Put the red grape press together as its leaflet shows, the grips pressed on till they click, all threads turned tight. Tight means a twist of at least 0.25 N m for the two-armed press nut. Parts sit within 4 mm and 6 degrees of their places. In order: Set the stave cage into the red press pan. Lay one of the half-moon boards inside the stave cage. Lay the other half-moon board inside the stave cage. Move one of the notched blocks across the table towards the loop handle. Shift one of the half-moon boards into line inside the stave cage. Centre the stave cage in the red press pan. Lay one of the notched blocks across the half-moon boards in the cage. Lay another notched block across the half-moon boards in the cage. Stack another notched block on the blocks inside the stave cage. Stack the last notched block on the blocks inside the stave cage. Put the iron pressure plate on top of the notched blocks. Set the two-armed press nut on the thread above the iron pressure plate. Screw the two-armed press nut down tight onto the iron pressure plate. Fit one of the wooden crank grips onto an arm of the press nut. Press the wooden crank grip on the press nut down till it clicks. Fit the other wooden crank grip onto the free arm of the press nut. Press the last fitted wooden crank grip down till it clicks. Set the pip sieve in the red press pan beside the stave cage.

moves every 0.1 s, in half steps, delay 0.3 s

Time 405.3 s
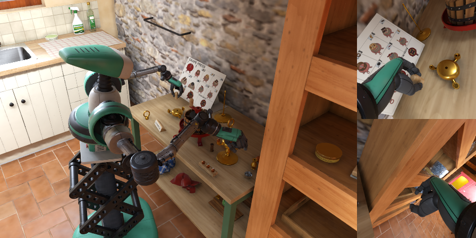C533 R565704512541591491589458481018t515524624i515570626m506543574r490540566l479539560e470680454 L495756728500600500400500507016t514470625i524439625m506439626r490459557l479459552e399708689

L561430445499512498500
L560432441497514499500
L557436438497514499500
L555438432499512498500
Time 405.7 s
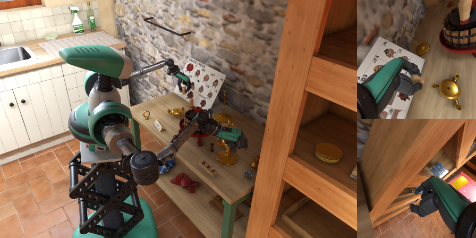C533 R565704513541591491589458481018t515524624i515570626m506543574r490540566l479539560e470680454 L510738715501600500401501517016t514470625i524439625m506439626r490457556l478458551e412706688

L551444427500512500500e547482488
L548448419500512500500
L544456414499512498500
L540464408499512498500
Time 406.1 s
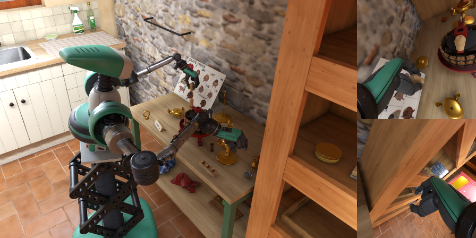C533 R565704513541591491589458481018t515524624i515570626m506543574r490540566l479539560e470680454 L520727702501600499403501525016t514470625i524439625m506439626r490457556l478458551e421704686

L532474404499512498500
L526482400499512498500
L520490395499512498500
L514498395498512501500
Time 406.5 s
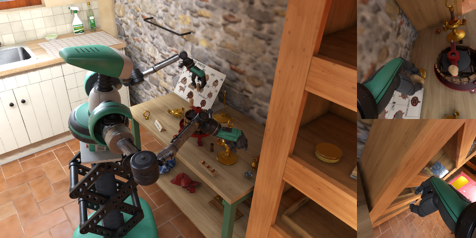C533 R565704513541591491589458481018t515524624i515570626m506543574r490540566l479539560e470680454 L530718683501600499406501534016t514470625i524439625m506439626r490457556l478458551e430701683

L510504395498512501500
L510504395500512500500
L510506395500512500500e524508477
L510512401497510499500e524508477
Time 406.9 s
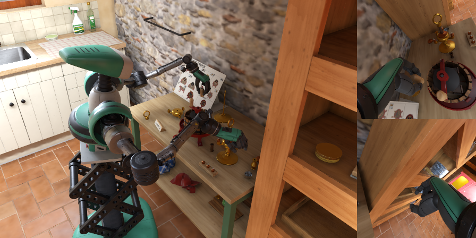C533 R565704513541591491589458481018t515524624i515570626m506543574r490540566l479539560e470680454 L534717661501600498409502542016t514470625i524439625m506439626r490457556l478458551e436703678

L506528428497506499500
L503542461
L501530485
L499512496
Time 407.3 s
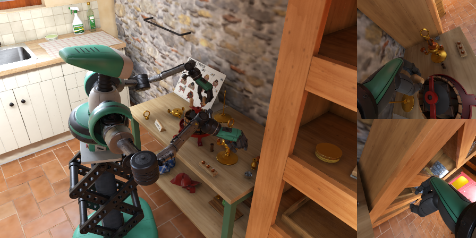C533 R565704512541591491589458481018t515524624i515570626m506543574r490540566l479539560e470680454 L536719639502600498413502549016t514470625i524439625m506439626r490457556l478458551e441706673

hold
hold
hold
hold
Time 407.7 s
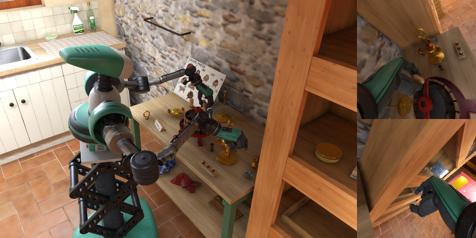C533 R565704513541591491589458481018t515524624i515570626m506543574r490540566l479539560e470680454 L536724636502600498413503550016t514470625i524439625m506439626r490457556l478458551e441709672

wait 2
L502506499503500501500
L504512499
L504512499503500501500
L502512499
L500512500
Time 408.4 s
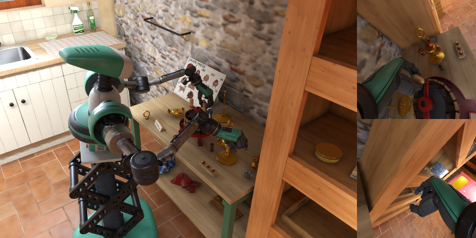C533 R565704513541591491589458481018t515524624i515570626m506543574r490540566l479539560e470680454 L536725636501600498413502549016t514470625i524439625m506439626r490457556l478458551e441709671

L498516501
L498518501
L500520500
L500516500
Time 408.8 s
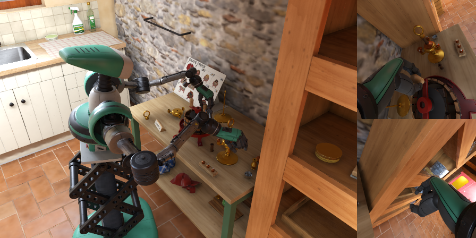C533 R565704513541591491589458481018t515524624i515570626m506543574r490540566l479539560e470680454 L537728636501600499413501549016t514470625i524439625m506439626r490457556l478458551e441710671

L500512500
Lt502485495m500507497
hold
L498500501
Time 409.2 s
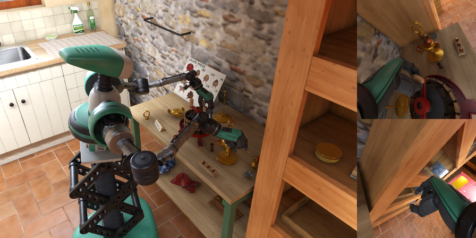C533 R565704512541591491589458481018t515524624i515570626m506543574r490540566l479539560e470680454 L537732636501600499413501550016t515470625i524439625m506439626r490457556l478458551e440711671

hold
hold
hold
hold
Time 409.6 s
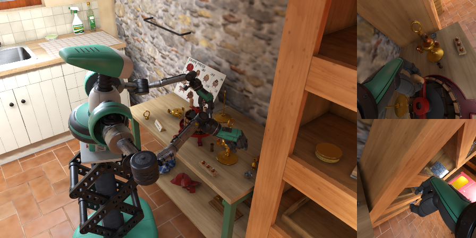C533 R565704513541591491589458481018t515524624i515570626m506543574r490540566l479539560e470680454 L537732636501600499413501550016t515469624i524439625m506438626r490457556l478458551e440711671

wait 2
Lt501493498i499504499m500504499
Lt500501500i500501500m500501500
Li500499500m500499500
L498502501t500501500i500498500m500498500
Lt500501500i500498500m500498500
Lt500503500i500497500m500497500
Lt500505500i500493499m500493499r500502504l500502502
L500498500m500495499r500501503l501503503
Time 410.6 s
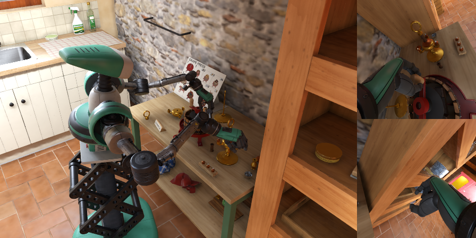C533 R565704512541591491589458481018t515524624i515570626m506543574r490540566l479539560e470680454 L537733636501600499413501549020t515471624i524437626m506436626r490457556l478458551e440712671

Li500496500r500502507l501502506
hold
L500484500r500500504l500500503
L500456500r500500502l500500502
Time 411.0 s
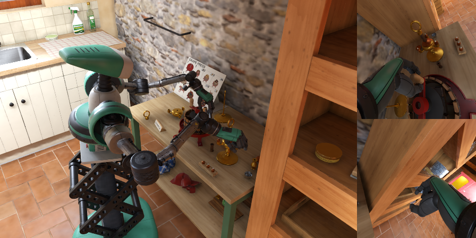C533 R565704513541591491589458481018t515524624i515570626m506543574r490540566l479539560e470680454 L536733636501600499413501549031t515476624i524430625m506430625r490458559l479461553e440712671

L500444500r500500502l500500502
L500452500503500501500
L500470500l500500501
L500486500r500501501
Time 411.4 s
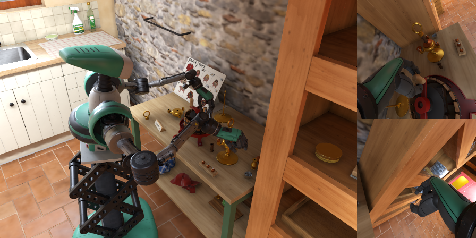C533 R565704513541591491589458481018t515524624i515570626m506543574r490540566l479539560e470680454 L537729636501600499413501549031t515476624i524430625m506430625r490459564l479461558e441710671

hold
hold
Lt500495500i499506500m500505500
Lt500489500i499512500m500511500
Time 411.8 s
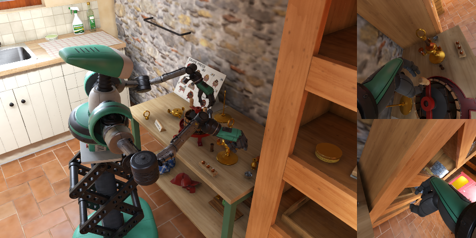C533 R565704512541591491589458481018t515524624i515570626m506543574r490540566l479539560e470680454 L537722636500600500413500549031t515476624i524430626m506430625r490459565l478461559e443707671

Lt500488500i500512500m500512500
Lt501495499i500503499m500502499
Lt502481493i498509496m499508496r500499498l501500498
Lt500498500i500502500m500502500r500499500l501500500
Lt501489496i499507498m500507498r500500499l500500499
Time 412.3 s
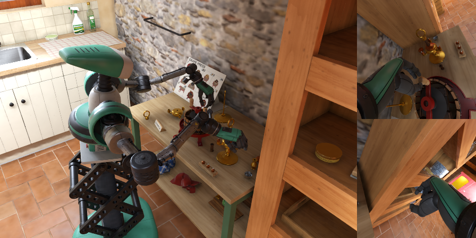C533 R565704513541591491589458481018t515524624i515570626m506543574r490540566l479539560e470680454 L537722636500600500413500549013t515467624i524440626m506439625r490460566l478461559e443707671

Lt503481490i498512495m500511495r500500497l500499498
Lt499505502i501498501m500499501r500500501l500500501
Lt500507503i501497501r499500500l501500500
Lt500506503i501498501m500496502r500500499l500500499
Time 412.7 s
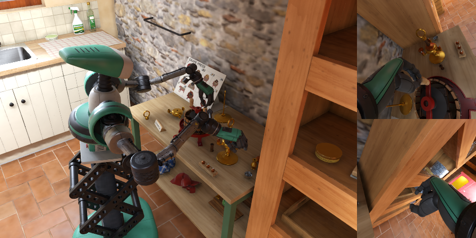C533 R565704513541591491589458481018t515524624i515570626m506543574r490540566l479539560e470680454 L537722636500600500413500549000t516456621i523446624m506446623r490460565l479461558e443707671

Lt500505502i500498501m500498501r500500501l500500501
L500502500i500499501
L500510500
L500516500
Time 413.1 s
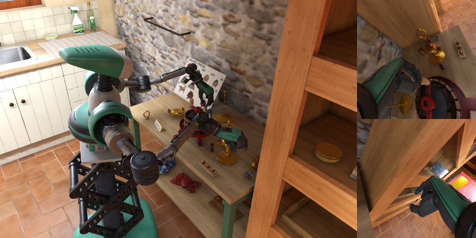C533 R565704513541591491589458481018t515524624i515570626m506543574r490540566l479539560e470680454 L537722636500600500413500549002t516461623i524444625m506444625r490460564l479461558e443707671

L498520501
L497524499m500499501
L498528501m500498502
L498528501m500498503
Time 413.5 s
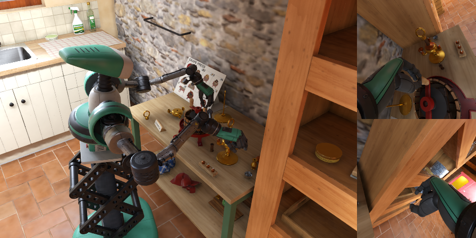C533 R565704513541591491589458481018t515524624i515570626m506543574r490540566l479539560e470680454 L537723636501600500413500549005t515464624i524443626m506444624r490460566l479461559e442708671

Lt500499500m501497504
L497528503m501496504
Lm501495505
hold
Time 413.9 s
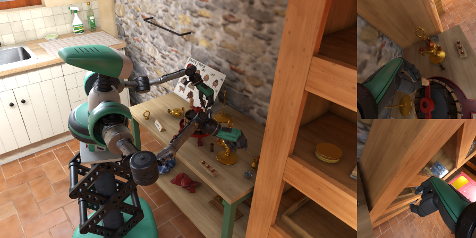C533 R565704512541591491588458481018t515524624i515570626m506543574r490540566l479539560e470680454 L537724636502600500413502549005t515464625i524443626m506445623r490460566l479461559e442708671

L496520501m500494505
L496504501t499498499m500494505
L496496501t499504499i500494500m500487505
Lt500511500i500489500m501480504
Lt500513500i500488500m500483500
Lm500496497
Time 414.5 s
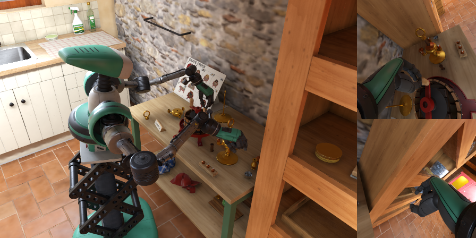C533 R565704512541591491589458481018t515524624i515570626m506543574r490540566l479539560e470680454 L537723636501600500413501549005t515463624i524443626m506444625r490460566l479461559e442708671

L500498500t500504500m500503497
hold
L500508500
L500524500m500501500
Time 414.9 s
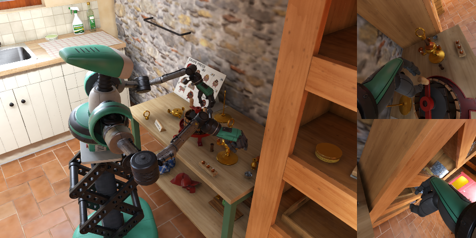C533 R565704513541591491589458481018t515524624i515570626m506543574r490540566l479539560e470680454 L536723636500600500413500549032t515476624i524431626m506427626r490460566l479461559e442708671

L500532500
L500526500
L498516501
hold
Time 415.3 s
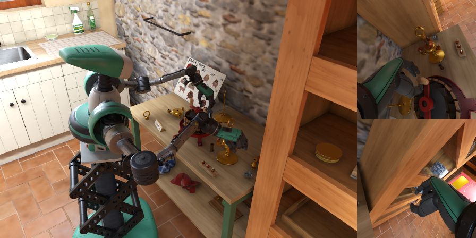C533 R565704513541591491589458481018t515524624i515570626m506543574r490540566l479539560e470680454 L536725636500600500413500549032t515476624i524430626m507430625r490460566l479461559e442709671

L500500500
L500500500t500498500i500503500m500503500
Lt500495500i500505500m500505500
Li500505500m500505500
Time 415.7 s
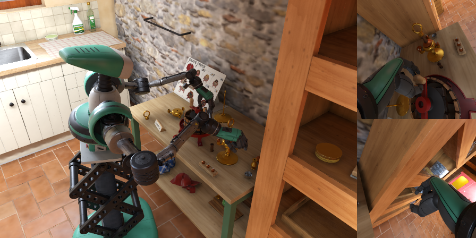C533 R565704513541591491589458481018t515524624i515570626m506543574r490540566l479539560e470680454 L536729636500600500413500549031t515476624i524430626m507430625r490460566l479461559e441710671

Lt500496500i500506500m500506500
Lt500496500i500501500m500506500
Lt500496500m500500499
Lt501497499i499503499m500502498r500500499
Li500504499r500500498l500500498
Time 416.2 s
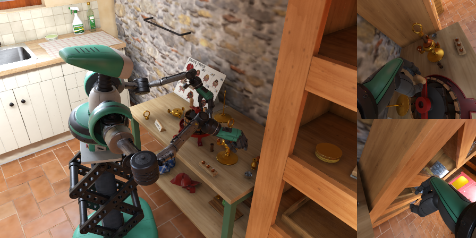C533 R565704512541591491589458481018t515524624i515570626m506543574r490540566l479539560e470680454 L537729636500600500413500549021t515472624i524435626m507436626r490460566l479461559e441710671

L500498500t500498499r500500497
L500494500l500500497
L498490501
L498486501i499503499r500499498
L498482501
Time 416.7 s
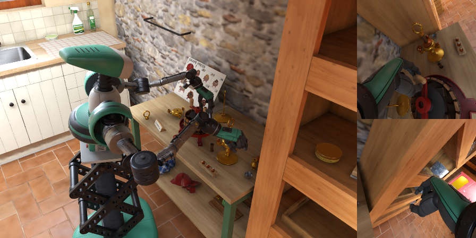C533 R565704513541591491589458481018t515524624i515570626m506543574r490540566l479539560e470680454 L537730636500600500413500549021t515471624i524435626m507435625r490460564l478461558e441710671

hold
L498494501
hold
hold
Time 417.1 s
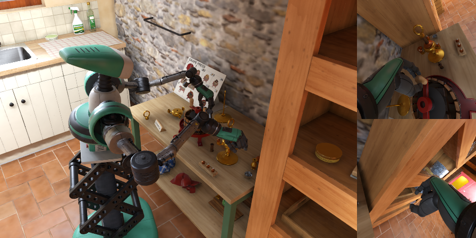C533 R565704512541591491589458481018t515524624i515570626m506543574r490540566l479539560e470680454 L537727636500600500413500549020t515470624i524436625m507436625r490459562l478461556e441710671

L500496500
L498490501t500502500i500499500m500498500r500500502l501500501
L498476501t500505500i500496500m500495500r500501503l500500502
L500460500i500495500m500494501r500502503l500500504
L499436498r500500502l500500502
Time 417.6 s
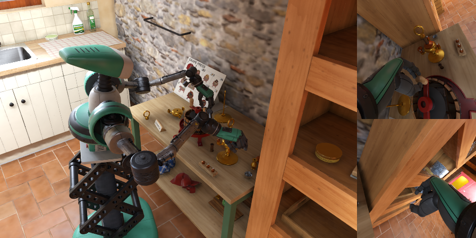C533 R565704513541591491589458481018t515524624i515570626m506543574r490540566l479539560e470680454 L537726636500600500413500549018t515470624i524436625m507437625r490459561l478461556e442709671

L499418498r500500502l500500502
L500404500
L500404500t500501501e525446498
L500418500
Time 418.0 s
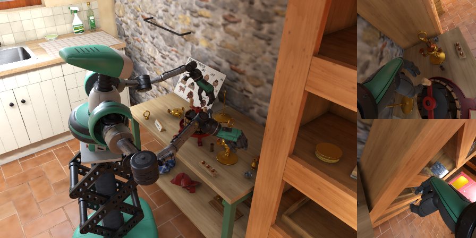C533 R565704513541591491589458481018t515524624i515570626m506543574r490540566l479539560e470680454 L536713636500600500413500549028t515474624i524432625m507431625r490460565l478461559e445703670

L500438500
L500464500
hold
hold
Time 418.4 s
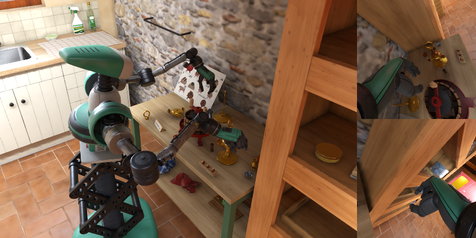C533 R565704513541591491589458481018t515524624i515570626m506543574r490540566l479539560e470680454 L536697636500600500413500550029t515475625i524431625m507431625r490460566l478461560e449695670

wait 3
Rt500497501i500505501m500500505
Rt500486502i500516501m499504521
Rt500473501i503527500m498525542
Rt500470498i506526498m499549545
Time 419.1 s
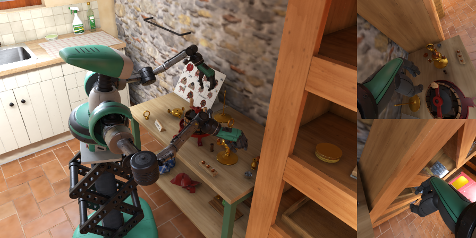C533 R565704513541591491589458481018t515524624i515570626m506543574r490540566l479539560e470680454 L536694636500600500413500550029t515475625i524431625m507431625r490460566l478461560e450693669

Rt500478497i505518498m500557528
Ri506510498m502536508
Rm502519500
hold
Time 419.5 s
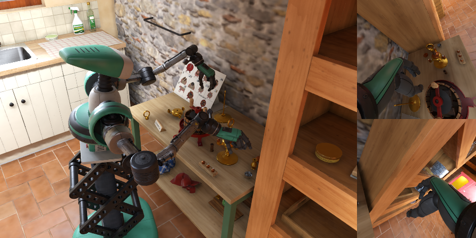C533 R565704513541591491589458481066t515499626i518596626m504565617r490540566l479539560e470680454 L536694636500600500413500550029t515475625i524431625m507431625r490460566l478461560e450693669

hold
R488514521501498502500t500502501i500497501m500497500
R477528544501494504500t500507501i500492501m500491499
R469542564501488508500t500511501i500489501m500489500
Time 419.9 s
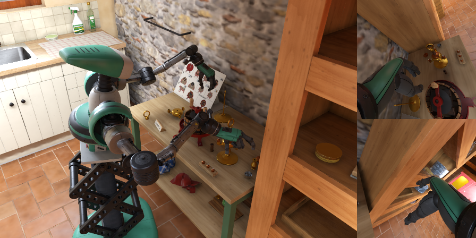C533 R565704513541591491589458481096t515488623i524606624m506605626r490540566l479539560e470680454 L536694636500600500413500550029t515475625i524431625m507431625r490460566l478461560e450693669

R465550576500480513500t500513501i500488500m500488500
R467556580502478516500i500489499m500488500
R472558582502476516500i500489500m500488500
R484564580502476516500t500503498i500495500m500495500
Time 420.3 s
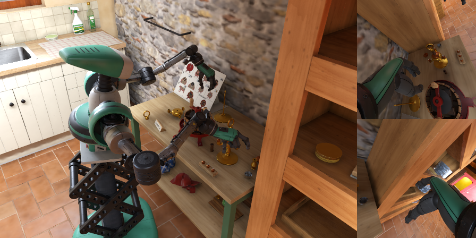C533 R561710521539592494591461485089t514494624i524598626m506598625r490540566l479539560e472681456 L536694636500600500413500549029t515475625i524431625m507431625r490460566l478461560e450693669

R495568576502476516500t500507499i500495500m500495500e539512537
R516574569500476517500t500501500i500498500m500498500
R538574559499476515500t501507500i500493500m500493499r500501498l500500498
R561572540499478515500t500504500i500499500m500499500r500501500l500499500
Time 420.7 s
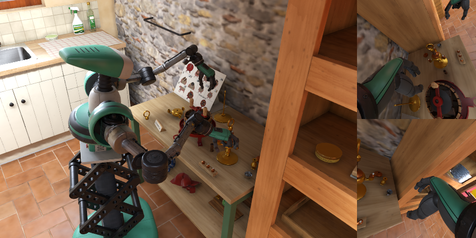C533 R555723539528596500596472501065t515504625i524585625m506584625r490540566l479539560e479685461 L536694636500600500413500549029t515475625i524431625m507431625r490460566l478461560e450693669

R579564521497478516500t500506500i500498500m500498500l500500499
R590560509497476516500t500501500i500502500m500502500r500500501l500500501
R594556503496476514500i500501500m500501500
R595554498496478512500
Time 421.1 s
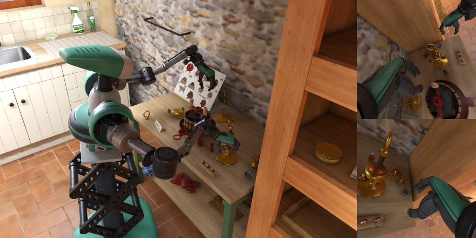C533 R562739551516599503597484518054t515511625i524580625m506579625r490541565l479539559e487689471 L536694636500600500413500549029t515475625i524431625m507431625r490460566l478461560e450693669

R589556498497480510500
R561558500498488507500e523520570
R533556497499494503500e510518547 L498498501
R513534495
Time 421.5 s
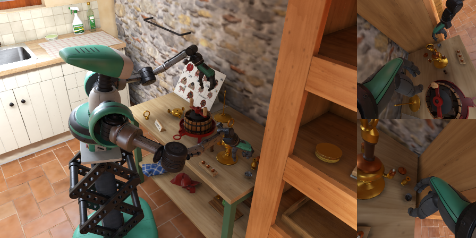C533 R581752553503600501594497535054t515512625i524581625m506581625r490541566l479539560e495693485 L537694636500600500413500549029t515475625i524431625m507431625r490460566l478461560e450693669

hold
hold
L500500500
hold
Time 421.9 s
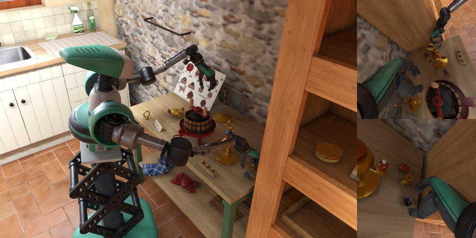C533 R590762553499600500591500541054t515512625i524581625m506581625r490541566l479539560e499696497 L537694636500600500413500550029t515475625i524431625m507431625r490460566l478461560e450693669

hold
hold
hold
hold
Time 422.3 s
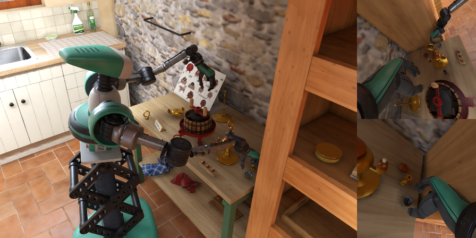C533 R590763553500600500591500541054t515512625i524581625m506581625r490541566l479539560e499697497 L536694636500600500413500549029t515475625i524431625m507431625r490460566l478461560e450693669

R502498499
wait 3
R504522499
R509544497
R508558499
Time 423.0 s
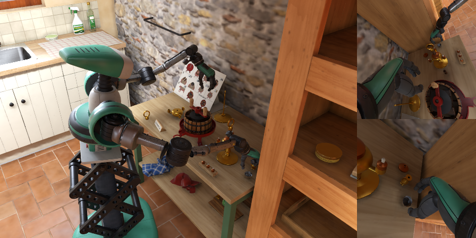C533 R590762553500600500591500541054t515512625i524581625m506581625r490541566l479539560e499697497 L536694636500600500413500550029t515475625i524431625m507431625r490460566l478461560e450693669

R504558501
R500548500
R500532500
R500516500
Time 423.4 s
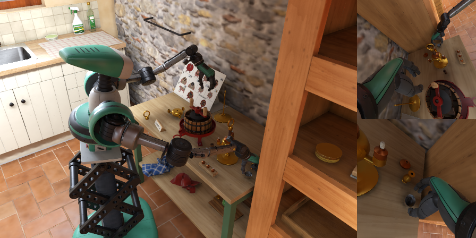C533 R592774552500600500591500541054t515512625i524581625m506581625r490541566l479539560e499702503 L537694636500600500413500550029t515475625i524431625m507431625r490460566l478461560e450693669

hold
hold
Rt500503500i500497500m500497500
Rt500505500i500495500m500495500
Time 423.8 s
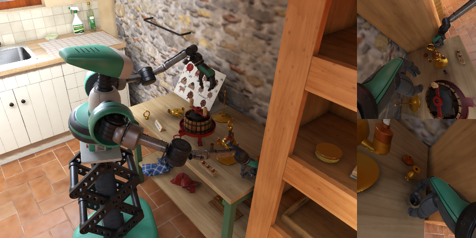C533 R592778552500600500591500541054t515512625i524581625m506581625r490541566l479539560e498704505 L536694636500600500413500550029t515475625i524431625m507431625r490460566l478461560e450693669

Ri500495500
Rt500505500i500495500m500495500
Rt500504500i500495500m500495500
Rt500504500i500495500m500495500
Rt500504500i500495500m500495500
Rt500505500i500495500m500495500
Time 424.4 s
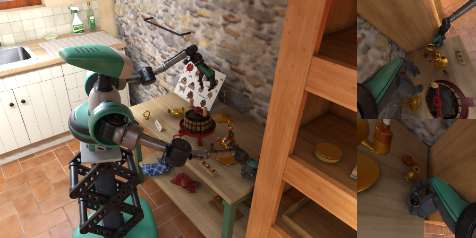C533 R592778552500600500591500541044t515517625i524576625m506576625r490541566l479539560e498704505 L536694636500600500413500550029t515475625i524431625m507431625r490460566l478461560e450693669

Rt500501500i500499500m499500500
Rt500506498i500498499m500499499r500500499l500500499
Rt501512498i499496499m500496499r500500497l501500497
Rt501516497i499493499m500494498
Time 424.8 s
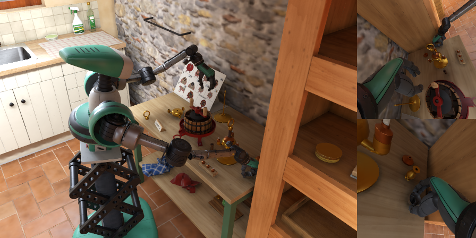C533 R592778552500600500591500541036t515520625i524571626m506570625r490541566l479539560e498704505 L536694636500600500413500550029t515475625i524431625m507431625r490460566l478461560e450693669

Rt501514497m500493498r500500497l501501497
Rt501514497i499491498m500492497r500500497l501500497
Rm500492498l500500498
Rr500500497l500500498
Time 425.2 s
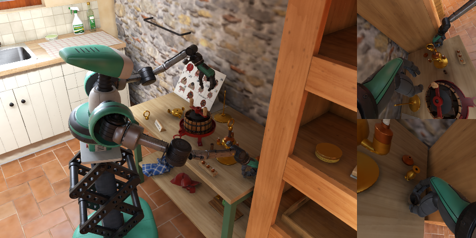C533 R592778552500600500591500541034t515522624i524571626m506571625r490541563l479539557e498704505 L536694636500600500413500550029t515475625i524431625m507431625r490460566l478461560e450693669

Rr500500497l500500498
R500496500
R500480500r500501497l500501498
R494462500
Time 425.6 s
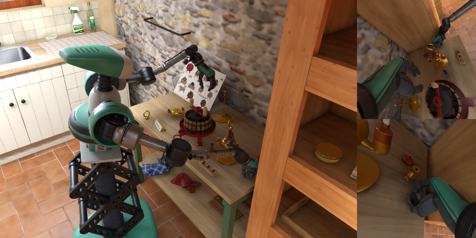C533 R592778552500600500591500541034t515522624i524570625m506570625r490540559l479540554e498704505 L536694636500600500413500550029t515475625i524431625m507431625r490460566l478461560e450693669

R468446501500492500500
R434442500500480500500r499501499l500501499e485464410
R406448499500464500500e473466399
R386462500501450502500e464474404
